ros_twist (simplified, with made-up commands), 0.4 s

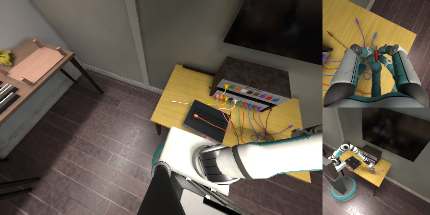R 406 -542 956, 25 -55 -80, -82 31 -47, 20, tips 0 -22 146, 21 -7 146, 9 7 143, 12 -17 93, -9 -6 143. Base. Camera -2 207 1638, 39 16 -91, 37 -93 0

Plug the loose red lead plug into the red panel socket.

twist: {linear: {x: 0.026, y: 0.103, z: 0.075}, angular: {x: 0.02, y: -0.04, z: 0.42}}
gripper: {position: 0.005}
thumb: {thumb_x: 0.000, thumb_y: 0.000, thumb_z: 0.000}
index: {index_x: 0.000, index_y: 0.000, index_z: 0.000}
middle: {middle_x: 0.000, middle_y: 0.000, middle_z: 0.000}
ring: {ring_x: 0.000, ring_y: 0.000, ring_z: 0.000}
little: {little_x: 0.000, little_y: 0.000, little_z: 0.000}
cmd_vel: {linear: {x: 0.000, y: 0.000}, angular: {z: 0.000}}
